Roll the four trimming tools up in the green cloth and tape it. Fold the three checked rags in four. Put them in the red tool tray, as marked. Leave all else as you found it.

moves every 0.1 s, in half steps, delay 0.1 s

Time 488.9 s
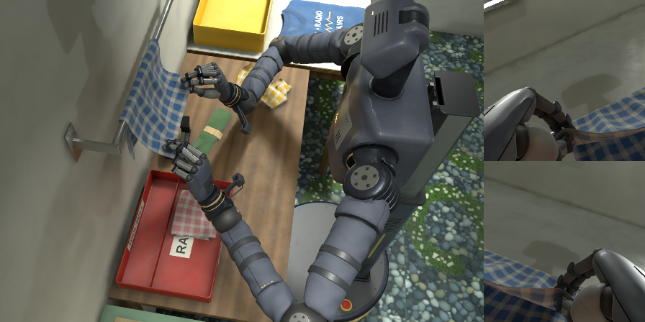C557 R472721447407475472527404497000t516543622i523556624m507556624r490543556l478541551e542773534 L466718397415476547474597502000t516457622i523444624m506445623r490457556l478458551e539742306

hold
B497500500
B489500500
B475500500
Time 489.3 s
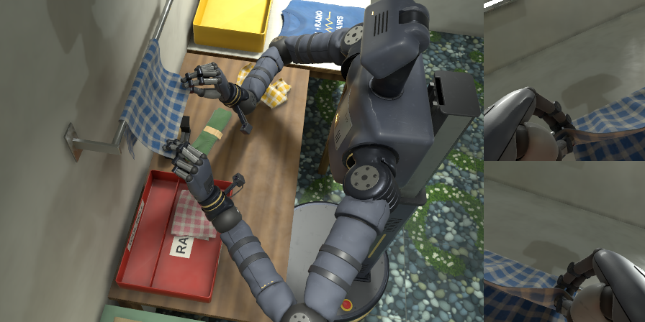C557 R472721447407476472526404497000t516543622i523556624m507556624r490543556l478541551e542773534 L466718397415476547474597502000t516457622i523444624m506445623r490457556l478458551e539742306

R508496500500500500500 B462500500
B450500500
B443500500
R504498499 B438500500
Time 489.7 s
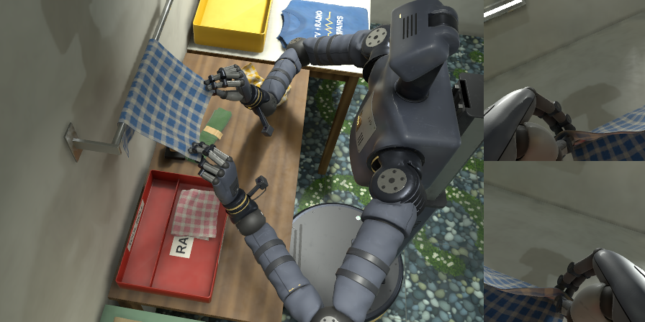C557 R490721445407476472526404497000t516543622i523556624m507556624r490543556l478541551e557773532 L484718395415476547474597502000t516457622i523444624m506445623r490457556l478458551e554742305

B437500500
B439500500
B446500500
B455500500
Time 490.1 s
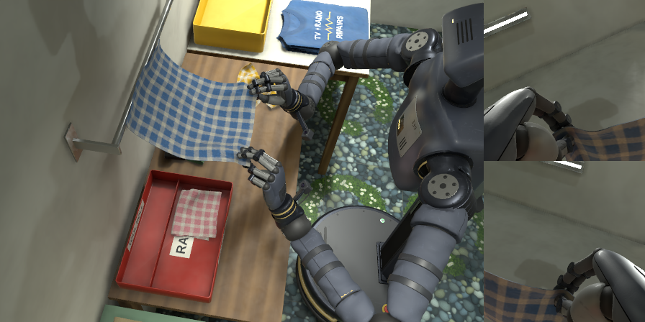C557 R520720442407475472526404497000t516543622i523556624m507556623r490543556l478541551e589773529 L514717392415476547474596503000t516457622i523444624m506445623r490457556l478458551e586742301

B466500500
B479500500
hold
hold
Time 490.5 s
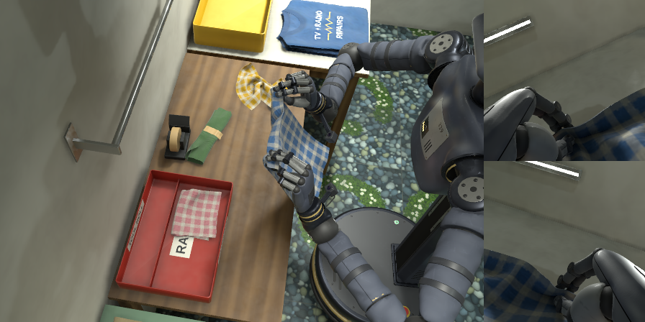C557 R530720441407475472526404497000t516543622i523556624m507556623r490543556l478541551e598773528 L524717391415476547474596502000t516457622i523444624m506445623r490457556l478458551e595742300

hold
hold
hold
hold
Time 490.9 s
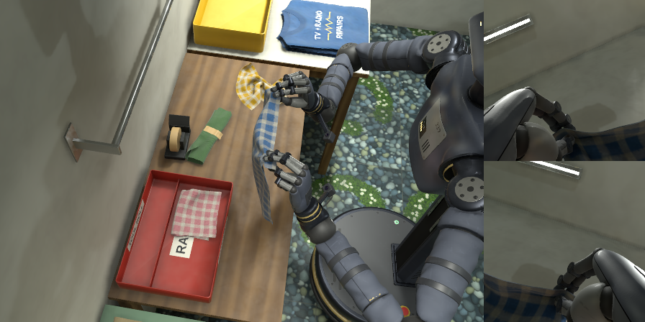C557 R528721441407476472526404497000t516543622i523556624m507556623r490543556l478541551e598773528 L522718391415476547474597502000t516457622i523444624m506445623r490457556l478458551e595742300

hold
hold
hold
hold
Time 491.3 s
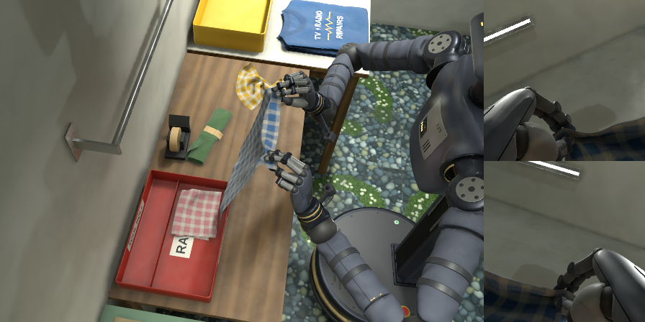C557 R528721441407476472526404497000t516543622i523556624m507556623r490543556l478541551e598773528 L522718391415476547474597502000t516457622i523444624m506445623r490457556l478458551e595742300

hold
hold
hold
hold
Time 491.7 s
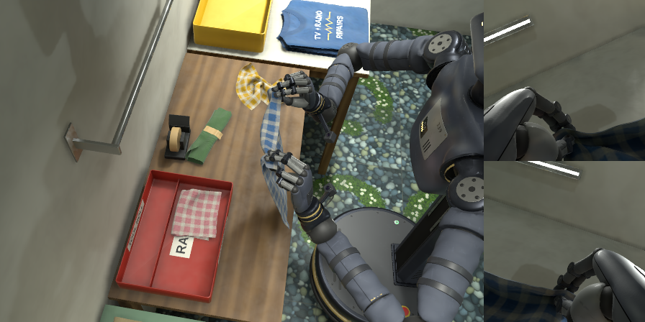C557 R529720441407476472526404497000t516543622i523556624m507556623r490543556l478541551e598773528 L523718391415476547474597502000t516457622i523444624m506445623r490457556l478458551e595742300

hold
hold
hold
hold
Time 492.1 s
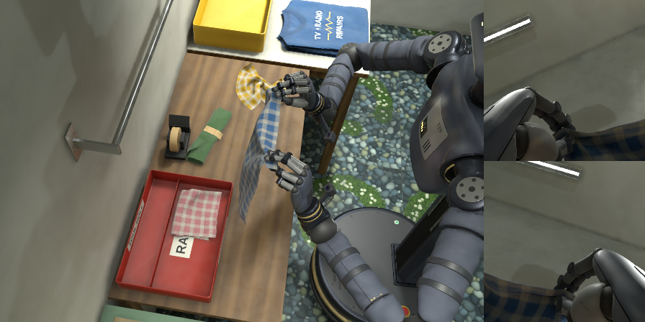C557 R529720441407476472526404497000t516543622i523556624m507556623r490543556l478541551e598773528 L523718391415476547474597502000t516457622i523444624m506445623r490457556l478458551e595742300

hold
hold
hold
hold
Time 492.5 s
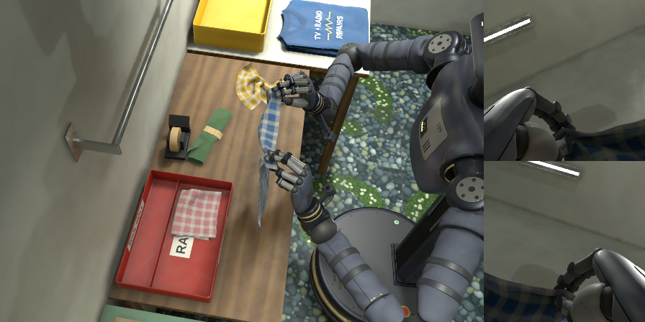C557 R529720441407476472526404497000t516543622i523556624m507556623r490543556l478541551e598773528 L523718391415476547474597502000t516457622i523444624m506445623r490457556l478458551e595742300

hold
hold
hold
hold
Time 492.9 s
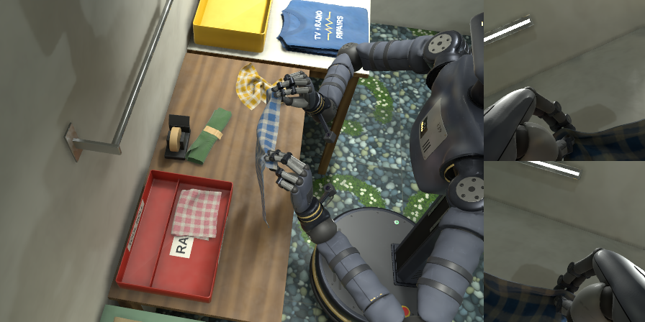C557 R528720441407476472526404497000t516543622i523556624m507556623r490543556l478541551e598773528 L523718391415476547474597502000t516457622i523444624m506445623r490457556l478458551e595742300

hold
hold
hold
hold
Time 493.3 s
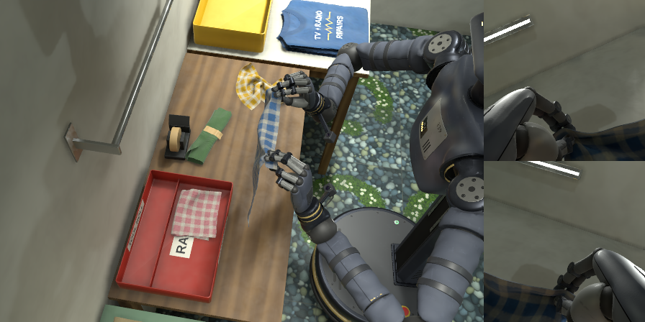C557 R528720441407476472526404497000t516543622i523556624m507556623r490543556l478541551e598773528 L523718391415476547474597502000t516457622i523444624m506445623r490457556l478458551e595742300

hold
hold
hold
hold
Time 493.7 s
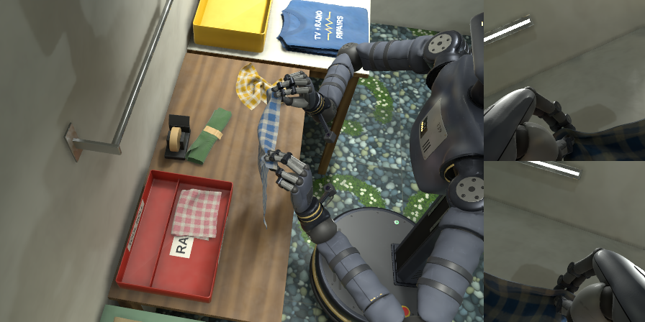C557 R529720441407476472526404497000t516543622i523556624m507556623r490543556l478541551e598773528 L523718391415476547474597502000t516457622i523444624m506445623r490457556l478458551e595742300

hold
hold
hold
hold
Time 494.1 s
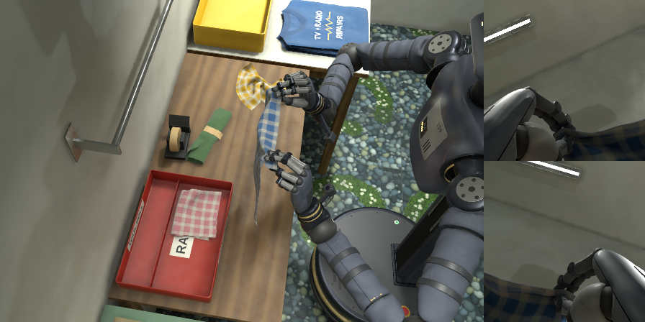C557 R528720441407476472526404497000t516543622i523556624m507556623r490543556l478541551e598773528 L523718391415476547474597502000t516457622i523444624m506445623r490457556l478458551e595742300

hold
hold
hold
hold
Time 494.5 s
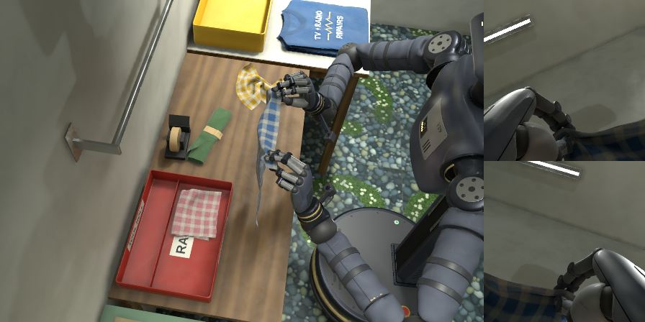C557 R529720441407476472526404497000t516543622i523556624m507556623r490543556l478541551e598773528 L523718391415476547474597502000t516457622i523444624m506445623r490457556l478458551e595742300

hold
hold
hold
hold
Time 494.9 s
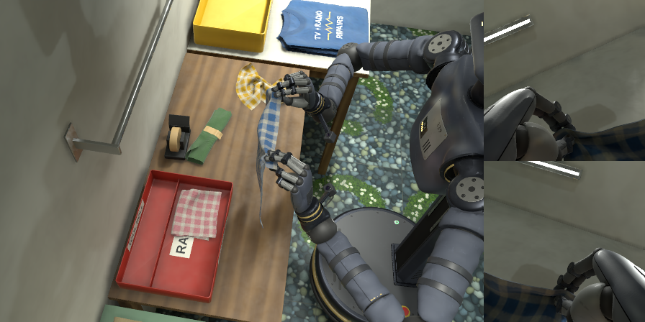C557 R529720441407476472526404497000t516543622i523556624m507556623r490543556l478541551e598773528 L523718391415476547474597502000t516457622i523444624m506445623r490457556l478458551e595742300

hold
hold
hold
hold
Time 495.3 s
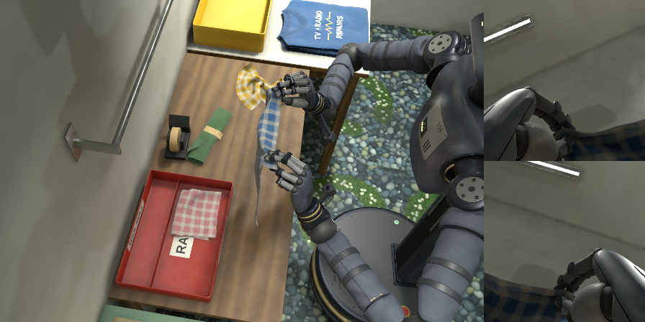C557 R529720441407476472526404497000t516543622i523556624m507556623r490543556l478541551e598773528 L523718391415476547474597502000t516457622i523444624m506445623r490457556l478458551e595742300

hold
hold
hold
hold
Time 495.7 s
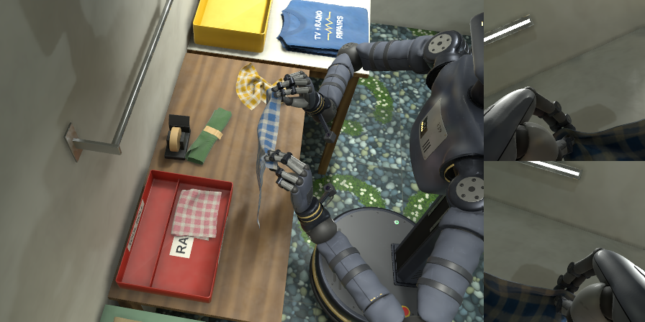C557 R529720441407476472526404497000t516543622i523556624m507556623r490543556l478541551e598773528 L523718391415476547474597502000t516457622i523444624m506445623r490457556l478458551e595742300

hold
R501500504500500498500 L501500504500500498500
R502500510499500496500 L502502510499500494500
R504502520498500490500 L504502520498502490500
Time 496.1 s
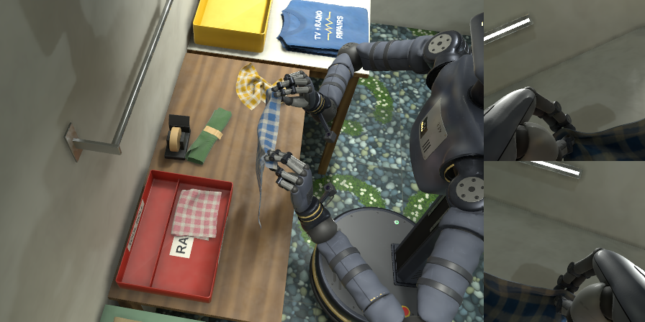C557 R529721442407477472525403497000t516543622i523556624m507556623r490543556l478541551e599773528 L523718392414478547476597502000t516457622i523444624m506445623r490457556l478458551e595742300

R504502530499500486500 L504504528499502486500
R506506538498500482500 L505506534498502482500
R507508542498500480500 L506510538498504480500
R509508543498500478500 L506512540498504480500
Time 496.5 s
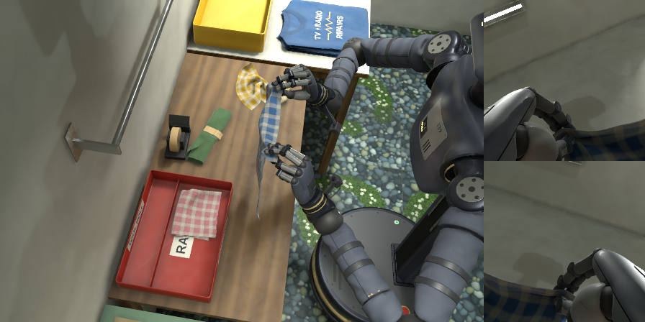C557 R529722448405487472514401498000t516543622i523556624m507556623r490543556l478541551e603772533 L523720398413487548486599501000t516457622i523444624m506445623r490457556l478458551e594743301

R509508543498500478500 L506512540498504480500
R509510543496500478500e531474541 L506512540496504478500
R509512543496500480500 L506514540496504478500
R509512543498500480500 L508518539498502478500
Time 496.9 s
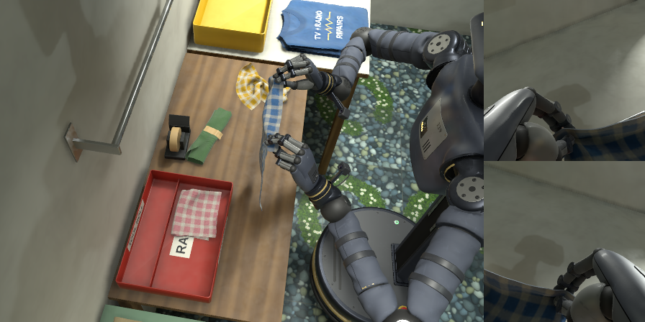C557 R531725458404503472497400501000t516543622i523556624m507556623r490543556l478541551e611766543 L525723407414503551503600499000t516457622i523444624m506445623r490457556l478458551e589745305

R509514543498500478500 L508518541498502478500
R511514543498500478500 L507516542498502480500e470502523
R511516543498500480500 L507518542496502480500
R511518543498500480500 L508520541496502480500
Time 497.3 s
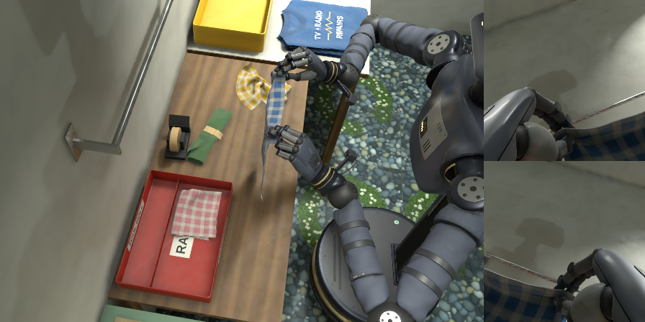C557 R533729467406517472481402502000t516543622i523556624m507556623r490543556l478541551e620759551 L526728416417517552519598497000t516457622i523444624m506445623r490457556l478458551e583746310

R513518542498500480500 L510520541498502480500
R515520542496500482500 L514522540498500482500
R515522542496500482500 L517524541496500482500
R517524543498502480500 L517526541496500480500e468508541
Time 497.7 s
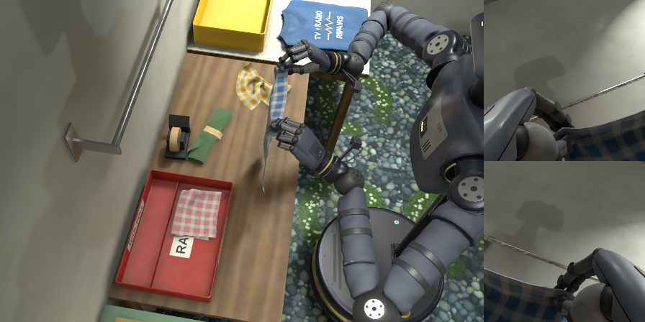C557 R536734476409529471468405505000t516543622i523556624m507556623r490543556l478541551e630751558 L529733425420530552532595495000t516457622i523444624m506445623r490457556l478458551e577749317

R519526543498500480500 L519526541498500480500e468508543
R521528543498500482500 L521530541498500480500e472516544
R521528543498500482500 L523530540498500482500e475518546
R523530542498500480500 L523532542496500482500
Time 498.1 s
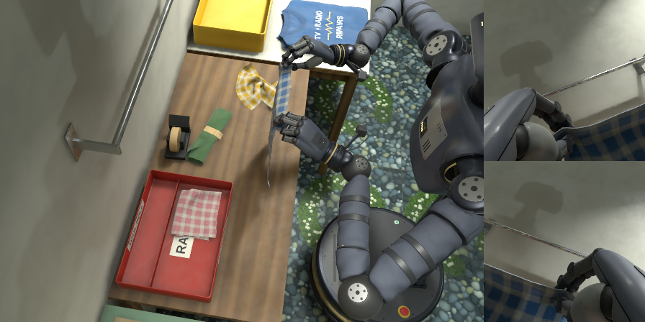C557 R541740485414541471455411506000t516543622i523556624m507556623r490543556l478541551e641739563 L533740434425542552545589494000t516457622i523444624m506445623r490457556l478458551e571752327

R521532543496500480500 L523532542496500480500
R520530539498500482500 L522530538496500482500
R519526533499500486500 L521526530499500486500
R515520523498500490500 L515520521500500490500
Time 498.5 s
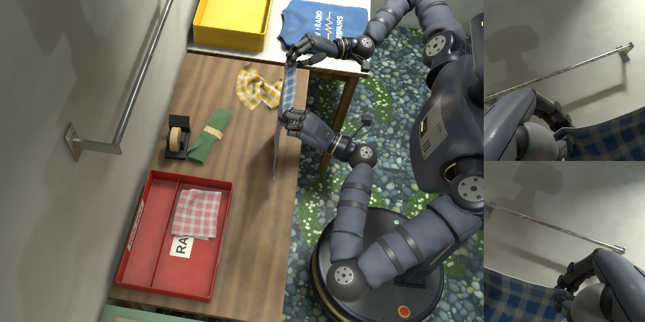C557 R545746493419551470445417507000t516543622i523556624m507556623r490543556l478541551e649730564 L538746441430551551555583492000t516457622i523444624m506445623r490457556l478458551e568756335

R509512514499500494500 L509512512498500492500
L503506505
R500502502 Le496494503
hold
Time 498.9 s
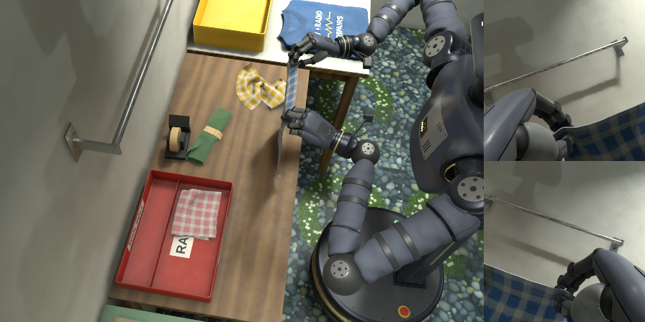C557 R547748496421554470442419508000t516543622i523556624m507556623r490543556l478541551e653724564 L540749444433554551559581491000t516457622i523444624m506445623r490457556l478458551e566758339

hold
hold
hold
hold
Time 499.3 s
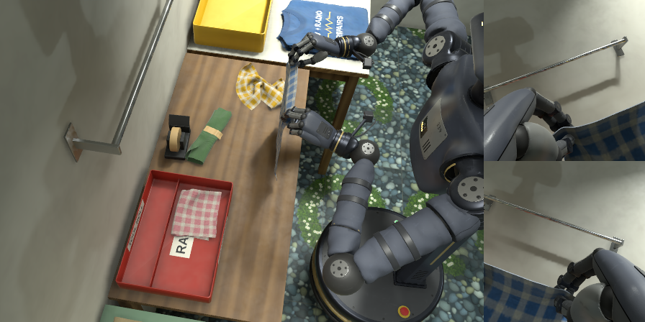C557 R547749496421554470442419508000t516543622i523556624m507556623r490543556l478541551e653724564 L540749444433554551559581491000t516457622i523444624m506445623r490457556l478458551e566757339

hold
hold
hold
hold
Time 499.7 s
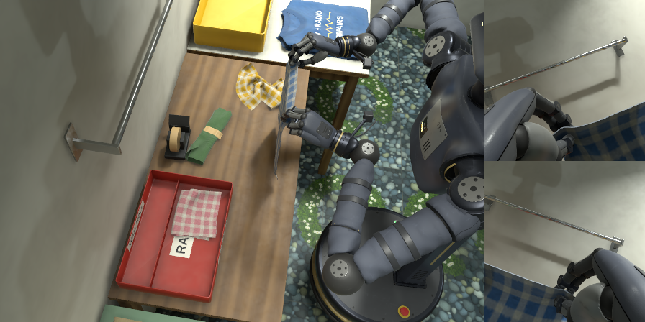C557 R547748496421554470442419508000t516543622i523556624m507556623r490543556l478541551e653724564 L539749444433554551559581491000t516457622i523444624m506445623r490457556l478458551e566757339

hold
hold
hold
hold
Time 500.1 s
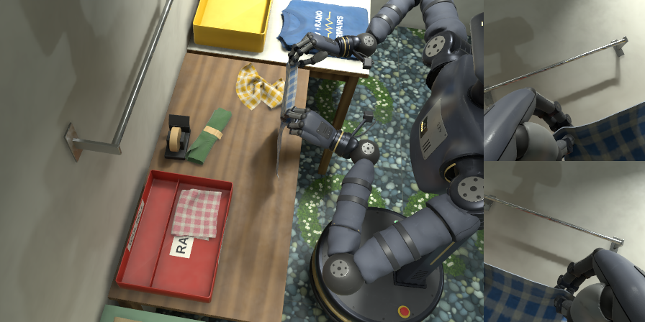C557 R547748496421553470442419508000t516543622i523556624m507556623r490543556l478541551e653724564 L539749444433554551559581491000t516457622i523444624m506445623r490457556l478458551e566757339

hold
hold
hold
hold
